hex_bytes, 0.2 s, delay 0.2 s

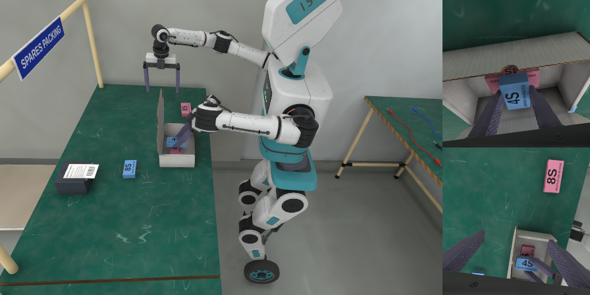R -211 686 1193, 0 100 0, 100 0 9, 125. L -122 867 1041, -57 82 -5, 8 0 -100, 48. Base. Camera 927, 6 65 76, 100 -10 0

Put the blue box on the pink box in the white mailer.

800800800800800800070816800821800800800A4A800800800
